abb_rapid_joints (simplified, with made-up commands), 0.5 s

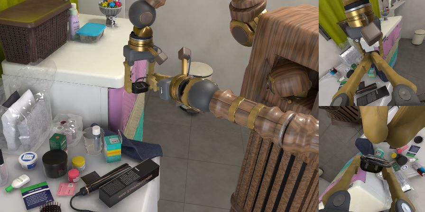R joints 155 3 -13 117 5 -37 -99, 404 -320 291, 1 0 -100, 99 -15 1, 52. L joints 89 7 85 90 -40 -16 -54, 407 -243 345, -10 -96 -26, -99 10 0, 0. Torso joints 438. Camera 915 388 759, -55 -65 -52, -79 61 7
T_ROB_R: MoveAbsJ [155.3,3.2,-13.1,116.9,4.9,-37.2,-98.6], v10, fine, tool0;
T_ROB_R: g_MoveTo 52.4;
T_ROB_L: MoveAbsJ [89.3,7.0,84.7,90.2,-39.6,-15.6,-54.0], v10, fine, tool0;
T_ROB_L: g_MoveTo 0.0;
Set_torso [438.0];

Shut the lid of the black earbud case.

T_ROB_R: MoveAbsJ [156.5,3.5,-12.7,117.7,3.2,-37.5,-100.9], v20, fine, tool0;
T_ROB_R: g_MoveTo 40.0;
T_ROB_L: MoveAbsJ [89.1,5.5,84.4,88.9,-39.7,-15.1,-54.0], v20, fine, tool0;
T_ROB_L: g_MoveTo 0.1;
